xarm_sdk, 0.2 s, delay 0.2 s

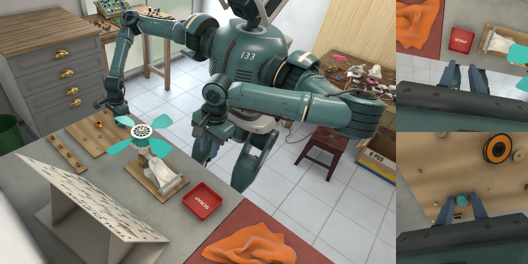R 361 -386 825, 0 0 -100, 2 -100 0, 34. L 390 152 1075, 0 -1 -100, 1 -100 1, 29. Base. Camera 821 459 1615, -58 -47 -67, -68 73 7
right.set_servo_cartesian([361.4, -385.6, 824.6, -179.9, -0.1, 1.1])
right.set_gripper_position(262)
left.set_servo_cartesian([389.7, 151.6, 1075.2, 179.6, 0.1, 0.5])
left.set_gripper_position(220)
base.move(0.0, 0.0, 0.0)

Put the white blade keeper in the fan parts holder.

right.set_servo_cartesian([363.2, -380.9, 882.6, -179.8, -0.2, 1.1])
left.set_servo_cartesian([389.7, 151.5, 1075.2, 179.7, 0.0, 0.4])
